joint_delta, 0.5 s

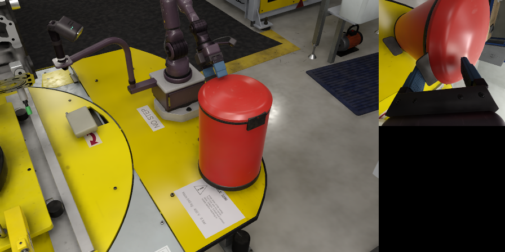R joints -2 -18 -6 133 3 24 83, 337 -21 376, 67 0 -74, 74 0 67, 76. Camera 1218 -625 1088, -65 36 -67, 50 87 -2

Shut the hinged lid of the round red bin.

R503488503502498512501499
